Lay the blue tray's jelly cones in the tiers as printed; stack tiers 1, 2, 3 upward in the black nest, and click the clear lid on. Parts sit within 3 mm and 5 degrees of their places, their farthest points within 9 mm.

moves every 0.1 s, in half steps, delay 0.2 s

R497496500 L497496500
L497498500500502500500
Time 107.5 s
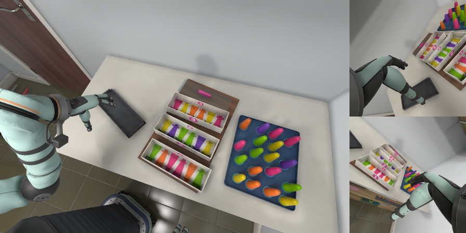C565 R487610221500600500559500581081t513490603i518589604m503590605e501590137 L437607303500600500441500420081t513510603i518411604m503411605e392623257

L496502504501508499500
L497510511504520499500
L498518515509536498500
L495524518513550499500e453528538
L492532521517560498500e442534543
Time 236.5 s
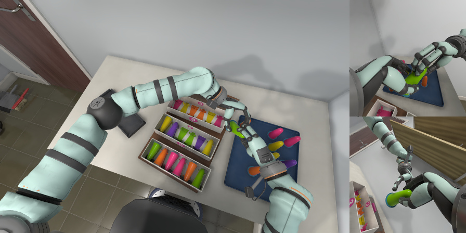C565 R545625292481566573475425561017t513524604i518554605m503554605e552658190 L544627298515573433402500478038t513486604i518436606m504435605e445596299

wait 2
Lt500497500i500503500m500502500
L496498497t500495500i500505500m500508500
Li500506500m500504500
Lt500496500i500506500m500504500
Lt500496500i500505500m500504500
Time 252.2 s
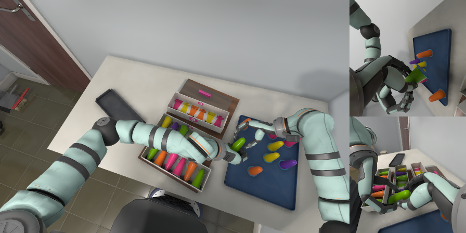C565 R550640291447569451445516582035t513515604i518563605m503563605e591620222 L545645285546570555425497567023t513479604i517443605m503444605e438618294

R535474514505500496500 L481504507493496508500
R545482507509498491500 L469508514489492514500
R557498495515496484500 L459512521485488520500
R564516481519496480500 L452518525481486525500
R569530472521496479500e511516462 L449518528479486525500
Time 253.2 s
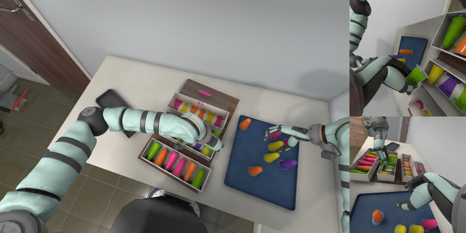C565 R583647286471592472443507582038t513514604i518564605m503564605e596619210 L524655296508593536416487553023t513479604i517443605m503444605e429608300

R570540465524496476500 L450520530479486525500
R568540466524494476500 L451518527481488525500
R560536468520494477500 L457516522483488521500
R551528472518496481500 L468512517487490515500
R535518481513498485500e488520484 L481506511493496510500
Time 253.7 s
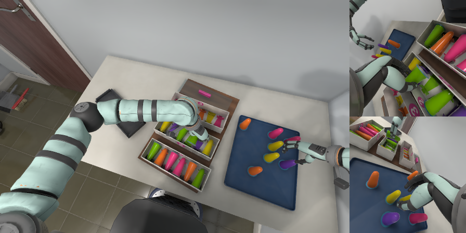C565 R603659278493599493440501580038t513514604i518564605m503564605e595626197 L510661303482597516414476546023t513479604i517443605m503444605e427604301

R519510489507500492500 L489500505496498506500
R506504495503500496500 L494498501
R501500497501500497500
Lt500488497i500508498
hold
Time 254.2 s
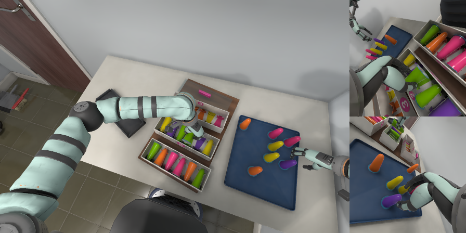C565 R609663275500600500440500580038t513514604i518564605m503564605e593629194 L507663305476596512414474544023t513479604i517443605m503444605e427604301

hold
R497504499t500506500i500495500m500496500 L499504498
R497514499 L499514498498500501500
R497528499i500495500m500496500 L497532499496500502500
R497536499t500502500i500499500m500500501 L497548499496498502500
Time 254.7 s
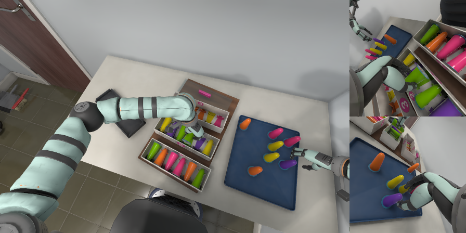C565 R609664275500600500440500580031t513518605i518561605m503562605e592630194 L507664305476596511415474545023t512479604i518443605m503443605e428605301

R497532499t500505499i499497499m500499500 L497552499
R497522499t500500499i500499500m501500500 L497546499498500501500
R497510499t500504499i500496499m500498499 L499532498
R497502499t500499500i500500501m500498500 L497518499
Rt500502500i500499500m500499500 L497506499
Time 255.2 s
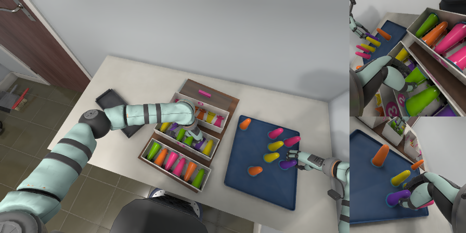C565 R609672275500600500440500580025t513522604i518557605m504560605e590633195 L507677305475596508415474545023t512479604i518443605m503443605e430613298

Rt500506499i500497499m500498499
Rt500498501i500501500m500499500
hold
Rt500496501
hold
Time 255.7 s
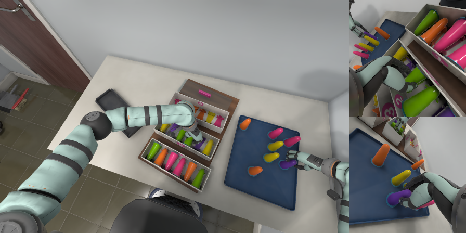C565 R609673275500600500440500580024t513521604i518558605m504558605e590633195 L507678305475596509415474545023t512479604i518443605m503443605e431613297

Lt499507500i500496500m500496500
Lt499508500m500497499
Lt499510500i499497499m500497499
L497498499i500496500m500496500
Lt500501500i500496500m500495501
Lt500498500
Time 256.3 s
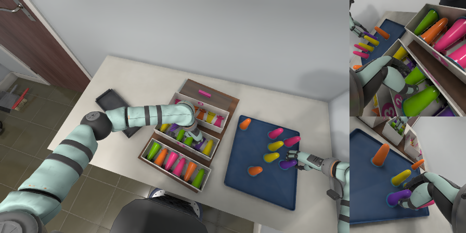C565 R609673275500600500440500580025t513520605i518558605m504558605e590633195 L507679305475596509415474545036t511488604i517440605m503440604e430613297

Lt500497500
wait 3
R497498499t500506500i500495500m500496500
hold
R496498497t500506500i500495500m500495500
Rt500500499i500499500m500495500
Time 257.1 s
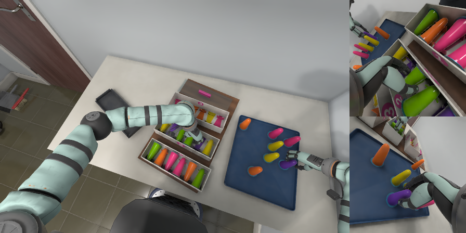C565 R609673275500600500440500580021t513522605i518556605m504556605e590633195 L507679305475596509415474545037t511486604i517436605m503436605e430613297

Rt501504499i500497499m500499500
R499498498t501509497i500494498m500499499
Rt502512497i499494498
Rm500498499
hold
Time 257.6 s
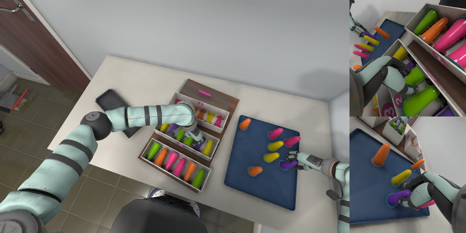C565 R609673275500600500440500580018t513524604i518554605m504554605e590633195 L507679305475596509415474545037t511486604i517436605m503436605e430613297

Ri500493498
Rt501509498
hold
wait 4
R497488499 L501488497
R497476499 L503476496
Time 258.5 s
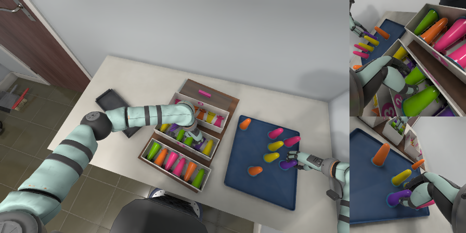C565 R609673275500600500440500580018t513524604i518554605m503554605e590633195 L507679305475596509415474545037t511486604i517436605m503436605e430613297

R497458499 L505454496
R495440498 L507436497499498498500
R488428497504500503500 L508432498496494495500
R478422495507500506500 L512436501490492493500
R460424494513500509500e506496480 L520448504487486491500
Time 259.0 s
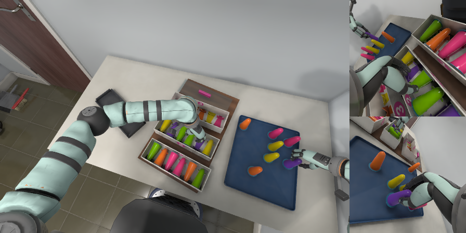C565 R608661275500600501440499580018t513524604i518554605m503554605e594628193 L509666304476597507413475543037t511486604i517436605m503436605e430607300

R443430491520500515500e494510474 L523462507483482488500
R431434490525498519500e487518468 L526470508480480485500
R422434490525498521500e481524469 L526474508480478485500
R417438488528500522500 L526478508480478485500
R417438488528500522500 L526478508480478485500
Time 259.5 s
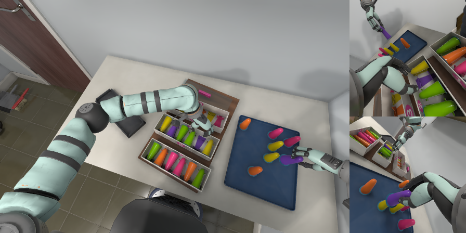C565 R592642274486597519441477577017t513525604i518554605m503555605e592631185 L517656306487598488405492531037t511486604i517436605m503436605e431606300

R418438490528500522500 L525478506480478485500
R418438490528498522500 L526478508479478483500
R418438490528498522500 L528478507479478483500
R420440489528500522500e454544501 L527478505480478485500
R422442490526500523500e451544508 L525480506482480486500
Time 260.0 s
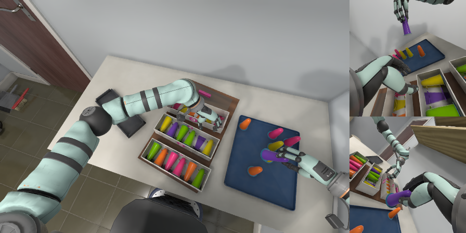C565 R569626272468584543449446567017t513525604i518554605m503555605e584639179 L526651308506594467401510510037t511486604i517436605m503436605e433609299

R427448490525498521500e454538510 L522482505482482486500
R444458493520498515500e463528511 L517484503486484489500
R463470495513500509500 L510488502492488493500
R477482498507500506500 L505492502496494495500
R488492497504498503500
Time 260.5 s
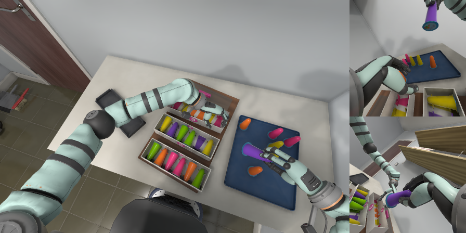C565 R553613270456568558458427554017t513525604i518554605m503555605e573648180 L532646309522587456402520492037t511486604i517436605m503436605e434612297

hold
hold
R495500504503500496500 L500488496496498502500t501500500i500499500
R493506512506500493500 L507478490493496503500
R488518526509500487500 L516462486487494506500
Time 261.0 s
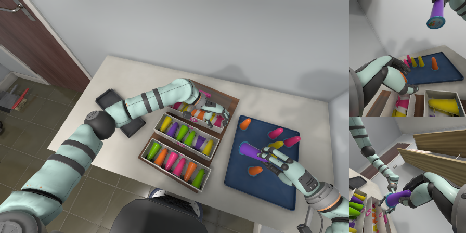C565 R551613271456567560458426552017t513525604i518554605m503555605e572649181 L533646309522586455403520491037t511486604i517436605m503436605e434612297

R485528538512500479500 L524446480482490508500t501500500
R483534548516502473500 L530432475476486511500
R482536551520502471500 L533430471475486514500
R484532545517500474500e457520536 L530446466477488513500
R486524535512500479500 L526468466482490508500
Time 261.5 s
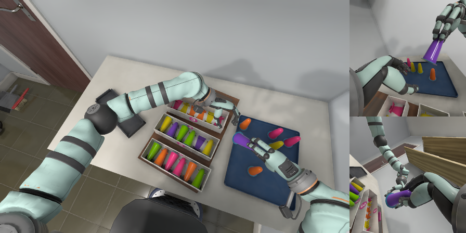C565 R548621282469566569444429543017t513525604i518554605m503555605e564654189 L540631303520579442403508478038t513486604i517435605m503436605e440602299

R490516520507500488500 L517486470489494505500
R493506510504500494500 L509496476495498503500
R497500504503502496500 L504502485
L499502494
L496500497
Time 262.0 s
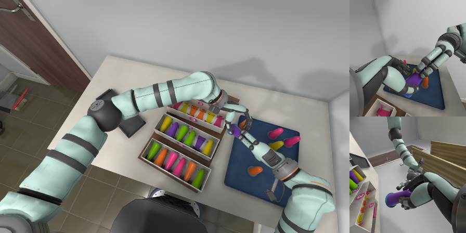C565 R547626288477564573437433538017t513525604i518554605m503555605e559656193 L545628296519574435404500473038t513486604i517435605m503436605e444599299

L496498497499498498500
hold
L497496499500500500500
hold
hold
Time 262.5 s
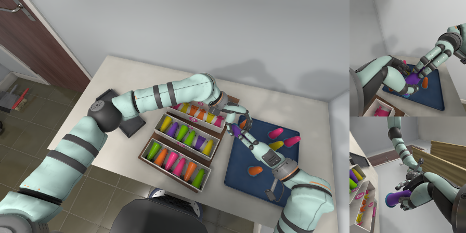C565 R547626288477564573437433538017t513525604i518554605m503555605e559656193 L545628296519574435404501472038t513486604i517435605m503436605e443600299

L496500497t500497500i500502500m500502500
Lt500495500i500505500m500505500
Lt500495500
Lt500495500i500504500m500505500
Lt500496500i500504500m500505500
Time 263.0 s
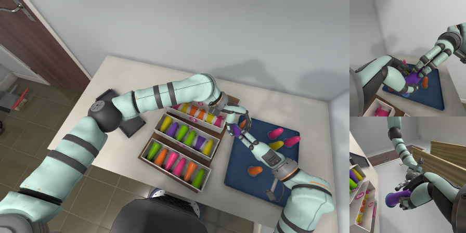C565 R547626288477564573437433538017t513525604i518554605m503555605e559656193 L545628296519574435404501472030t513482604i517439605m503440605e443600299

Lt500496500i500504500
Rt501507499i500495499 Lt500499500i500501500m501500500
Rt500502500i500498500m500499500 Lt500494498i500502499m500501499
R497494499t500499500i500501500m500501500 L498496496t501489497i500505499m500502499
Rt500499500i500502500m500502500 Lt501489497i500506498m500504498
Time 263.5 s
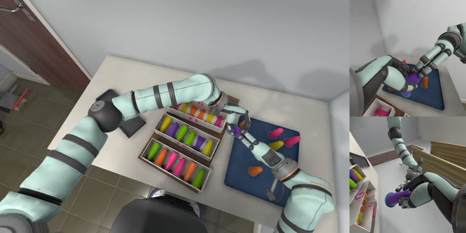C565 R547626288477564573437433538018t513524605i518554605m503555605e559656193 L545628296519574435404501472025t513480605i517443605m504442605e443600299

Rt500498500i500502500m500503500 Lt501489498i500507499m500505499
Rt500498500i500503500m500503500 L497496499
R496496497t500494500i500506500m500505500 Lm500505499
R499494494t500491499i500508500m500507500 Lt501489497i500508498m500506498
R501490488t500493500m500506500 Lt501488497
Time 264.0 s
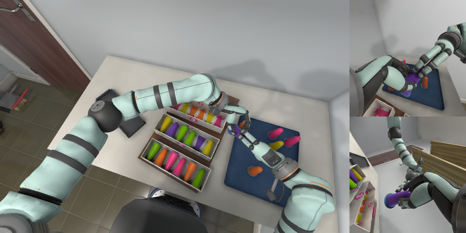C565 R547625288477564573437433538025t513520605i518558605m503559605e559656193 L545628296519574435404501472022t513478604i518444605m503443605e443600299

R505482482t500496500i499504500 L496498497
R510478480496502500500 L495500498504502498500
R519486489492508502500 L489506501508508498500
R526496503488514503500 L483512501510512498500
R532506521482520504500e516492519 L478520501514516496500e492508502
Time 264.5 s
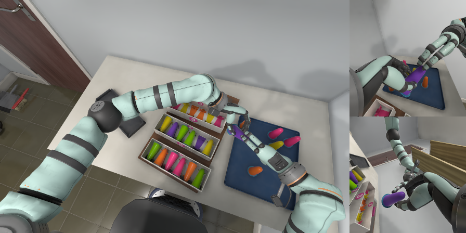C565 R550622285478566572438434542038t513514605i517564605m503564605e563654191 L544629296518576437403502475021t513478604i518444605m503443605e443600299

R535514532478522504500e514492531 L474524501517518494500
R536518539477524502500 L472526502519520493500
R537520542477524502500 L472526502522520494500
R537520542478524504500 L472526502522520494500
R537520542476526505500 L472526502519522493500
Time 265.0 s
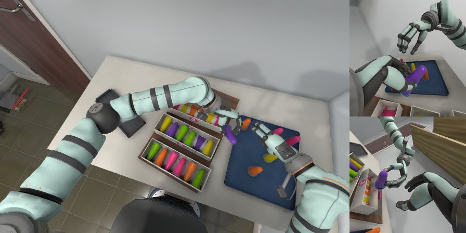C565 R561627294489579561451443566038t513513605i517564605m503564605e568651198 L538637297512584448401510493021t513478604i518444605m503443605e439604299

R537520542475526503500e510484544 L471526500519522493500
R537520542477524502500e507482548 L471526500520520495500
R537520542477524502500e509480547 L472526502520520495500
R539520541475526503500e509478549 L472528502522522494500
R539520541475526503500e508476549 L472528502522520494500
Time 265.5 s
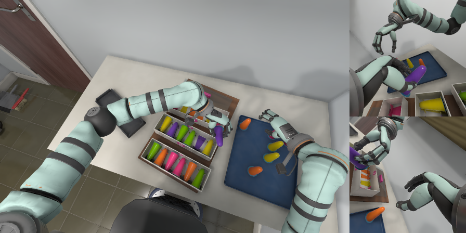C565 R572634305498591542471459587038t513513605i517564605m503564605e571646209 L531646298508592463402515515021t513478604i518444605m503443605e435609298

R539520541477524502500e507474552 L471528500520520495500
R537520542477524502500e503470554 L471526500520522495500
R538522544478524504500 L472528502520522495500
R538522544478524504500 L472526502519520493500
R537522542477524502500 L471528500519520493500
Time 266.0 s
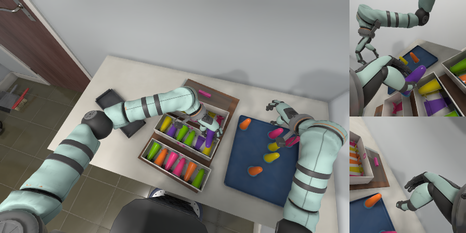C565 R584641317501598520494480598038t513513605i517564605m503564605e573638223 L523654300507598480408515537021t513478604i518444605m503443605e431613297

R535518537478522501500 L474524501518518496500
R529514533481520502500 L478520501516516497500
R519510522487514501500 L484512499512512497500
R510504511493508499500 L488506499505506497500
R504500505 L495500498502502499500
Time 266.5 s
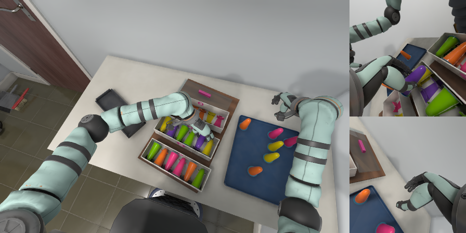C565 R593647326500600501513499599038t513513605i517564605m503564605e573628235 L518661301510599494416512553021t513478604i518444605m503443605e426617296

hold
R499496498500500500500
hold
hold
L497502499502500499500
L497510499
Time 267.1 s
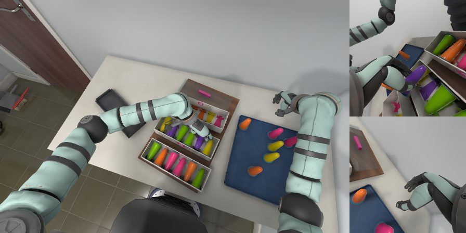C565 R594647327500600500515500599038t513513605i517564605m503564605e573627237 L517662301510599494417512554021t513478604i518444605m503443605e426617296

L497524499502500499500
L497536499502500499500
L497544499502500499500
L498544496502500499500
L498538496
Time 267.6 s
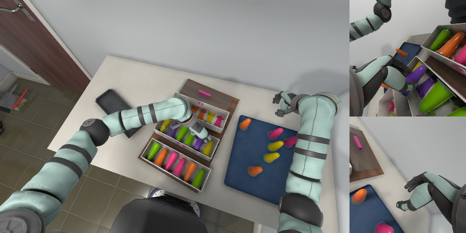C565 R594647327500600500515500599038t513513605i517564605m503564605e573627237 L517670301511599496417511555021t513478604i518444605m503443605e426622293

L497528499
L497516499
L497508499
hold
L498500496
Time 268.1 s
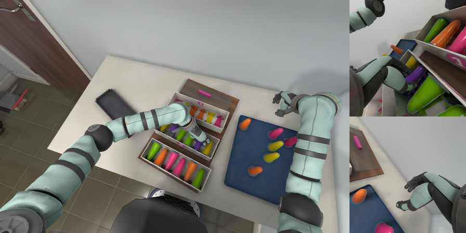C565 R594647327500600500515500599038t513513605i517564605m503564605e573627237 L517678301511599496417511555021t513478604i518444605m503443605e428625291

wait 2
L497500499t500505500i500497500m500496500
Lt499507500
Lt499508500i499497500m500497499
Lt499507500i499497500m500496500
Lt500501500i500497500
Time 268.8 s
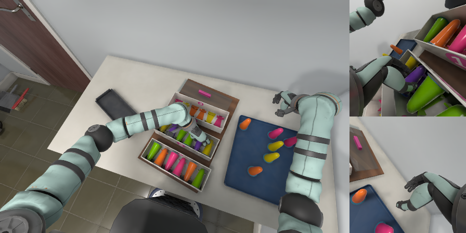C565 R594647327500600500515500599038t513513605i517564605m503564605e573627237 L517678301511599496417511555028t512482604i518442605m503440605e428626291

R496496497 Lt501498500i501497500m500498501
Lt501495500
Lt501496500
Lt500499500
hold
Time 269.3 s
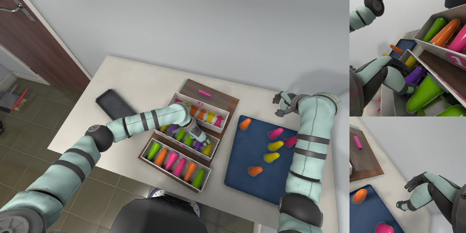C565 R594647327500600500515500599038t513513605i517564605m503564605e573627237 L517678301511599496417511555032t513482604i518438605m503437605e428626291

hold
L499494498
L497490499
L495478498
L495464498
L496446500
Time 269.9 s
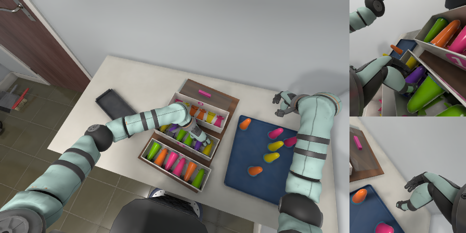C565 R594647327500600500515500599038t513513605i517564605m503564605e573627237 L517676301511599497417511555031t513482604i518438605m503437605e427625292

L496434500
L496440497
L496454497
L497472499
L499486498
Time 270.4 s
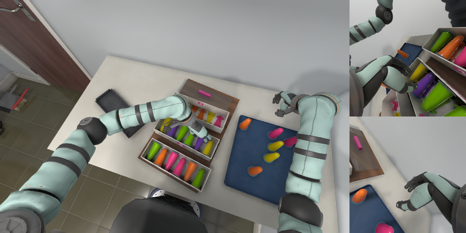C565 R594647327500600500515500599038t513513605i517564605m503564605e573627237 L516662301511599497417511555032t513482604i518438605m503437605e424618296

hold
hold
hold
L490498502t500499500i500501500m500501500
L477498508500498500500t501494499i500504499m500502499
L459496517497496499500t500499500i500501500m500501500
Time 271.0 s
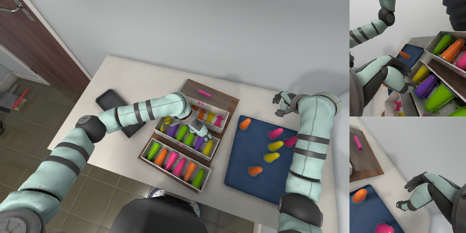C565 R594647327500600500515500599038t513513605i517564605m503564605e573627237 L516661301511599496417511555031t513482604i518438605m503437605e424618296

L441496525497496499500t500502500m500501500
L427498532498494501500
L418498536496494502500
L420498537494494501500
L428500534496494500500
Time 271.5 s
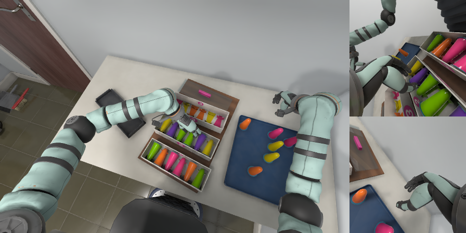C565 R594647327500600500515500599038t513513605i517564605m503564605e573627237 L501661308511599495415512551030t513482604i518439605m503439605e410617296

L444504526498496501500
L463506515498496501500
L481508507e491496500
L492506502e501496502
L497504499
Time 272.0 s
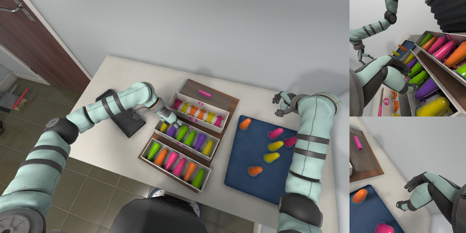C565 R594647327500600500515500599038t513513605i517564605m503564605e573627237 L486662316512599492412514546030t513482604i518439605m503439605e400616294

L499502498
L499500498
hold
hold
L499500498
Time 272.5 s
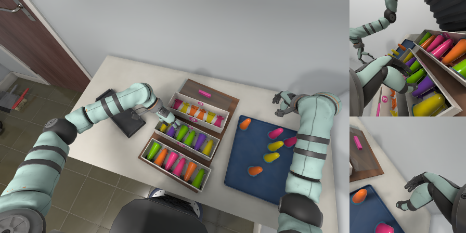C565 R594647327500600500515500599038t513513605i517564605m503564605e573627237 L486664316511599492412514546030t513482604i518439605m503439605e400617294

L498506501
L498514501
L498522501
L498528501
L498528501501500502500
L500526500
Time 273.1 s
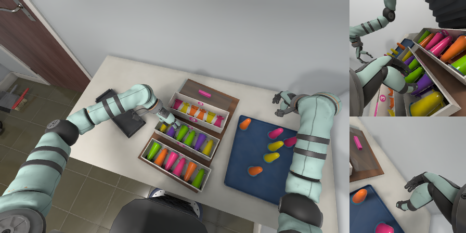C565 R594647327500600500515500599038t513513605i517564605m503564605e573627237 L486668317511599492412514546030t513482604i518439605m503439605e402619293

L501524497
L500522496
L500518496
L501514497
L501508497
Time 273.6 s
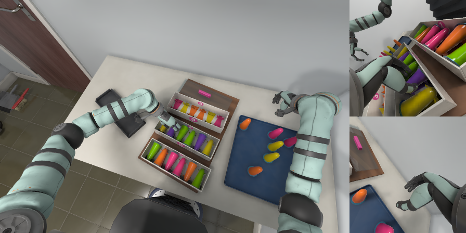C565 R594647327500600500515500599038t513513605i517564605m503564605e573627237 L486676317511599492412513546030t513482604i518439605m503439605e404623291

L501502497
L499500498
hold
hold
hold
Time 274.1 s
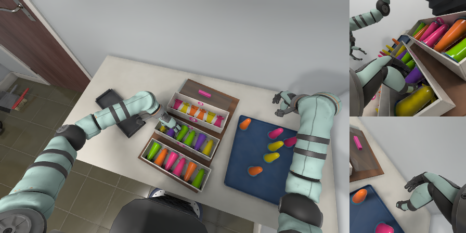C565 R594647327500600500515500599038t513513605i517564605m503564605e573627237 L486678316511599492412513546030t513482604i518439605m503439605e405624291

Lt500496500i500504500m500505500
L499498498
Lt500496500i500504500m500505500
Lt500499500i500501500m500501500
Lt500495499i499503499m500501499
Lt501490498i499506499m500503499
Lt501488497i499507498
hold
L499496498t501489497i500508498m500505498
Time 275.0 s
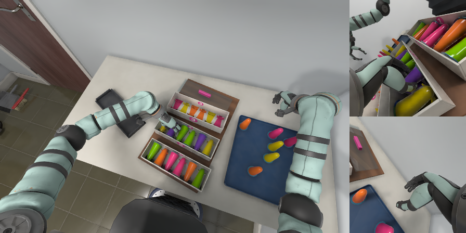C565 R594647327500600500515500599038t513513605i517564605m503564605e573627237 L486678316511599492412513546024t513478604i517442605m503442605e405624291

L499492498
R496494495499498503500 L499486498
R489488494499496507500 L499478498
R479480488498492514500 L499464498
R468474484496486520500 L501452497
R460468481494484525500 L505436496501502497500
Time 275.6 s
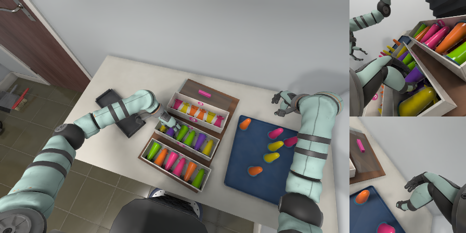C565 R591645325494600499511502599038t513513605i517564605m503564605e573627237 L486674317511599493412513546023t513479604i518442605m503443605e403622292

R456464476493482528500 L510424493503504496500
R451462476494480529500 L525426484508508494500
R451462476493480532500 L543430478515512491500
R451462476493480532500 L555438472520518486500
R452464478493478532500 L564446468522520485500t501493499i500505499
